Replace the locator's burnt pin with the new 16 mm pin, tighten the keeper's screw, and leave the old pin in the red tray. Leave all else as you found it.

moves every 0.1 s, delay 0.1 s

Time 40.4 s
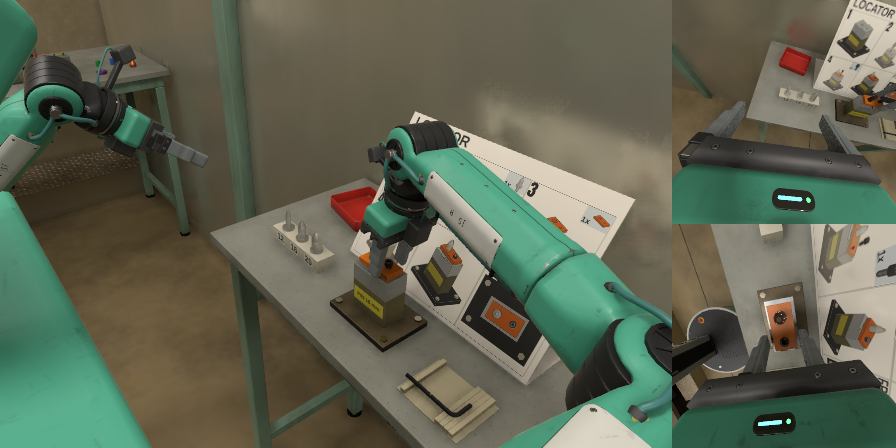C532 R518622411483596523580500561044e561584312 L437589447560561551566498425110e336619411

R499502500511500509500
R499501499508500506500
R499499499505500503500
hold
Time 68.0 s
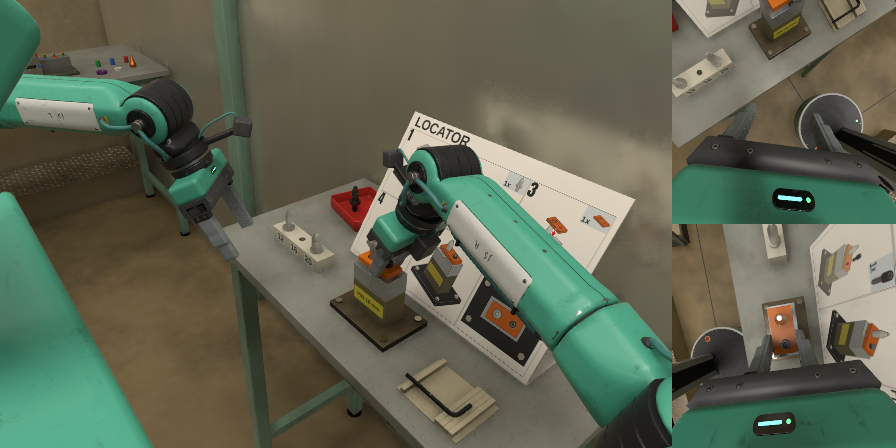C532 R518622412474590534579500561034e565590306 L464610410542591496491500400080e350565433

hold
hold
hold
R499502499500500500514
R499502499500500500508
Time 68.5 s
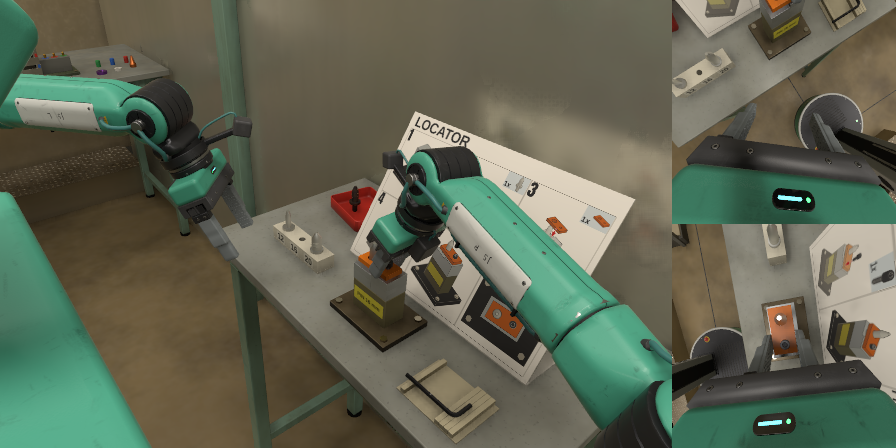C532 R518622412474590535580499561047e565590306 L464610410542591496491500400080e350565433

R498502498
hold
R499497496496500498500
R501492495491500494500
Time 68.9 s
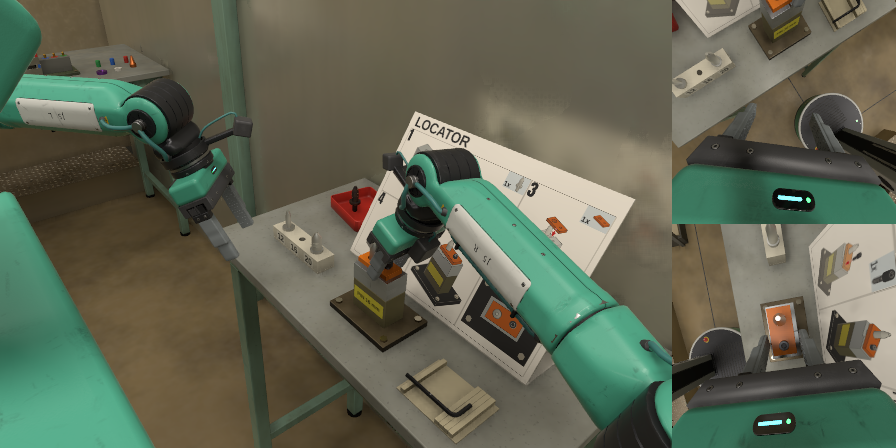C532 R518623412475590534580499561044e564589307 L464610410542591496491500400080e350565433

R502489494487500491500
R502486494487500490500
R502488494487500489500
R501497497486500489500
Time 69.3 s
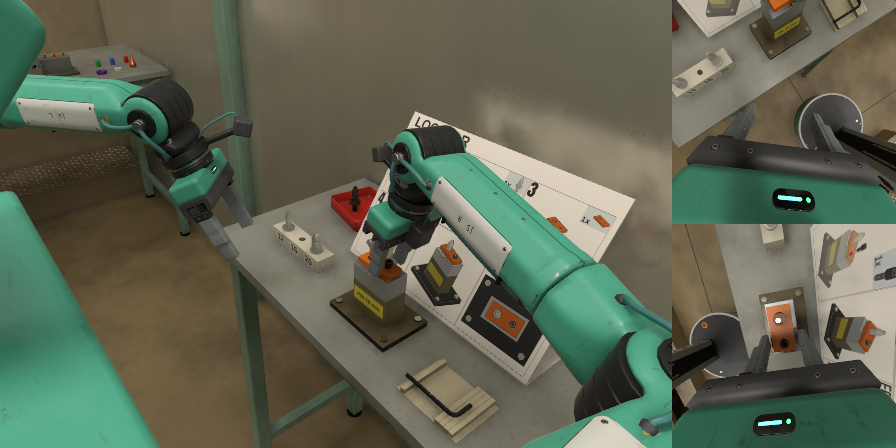C532 R519620410488598515579500561042e559580315 L463610410542590496491500400080e350565433

R501499500487500490500
R500499500490500493500
R500499498494500495500
R500498498
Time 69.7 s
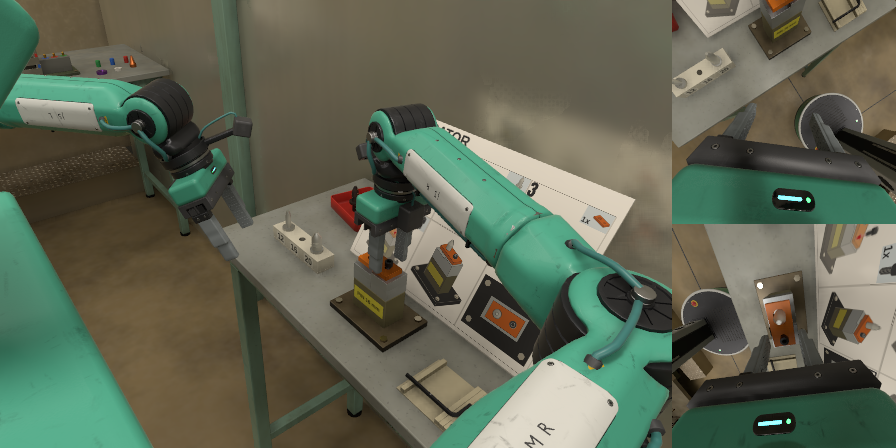C532 R519620411499600501579501561042e552574323 L464610410542591496491500400080e350565433

hold
hold
R500499499500500500477
hold
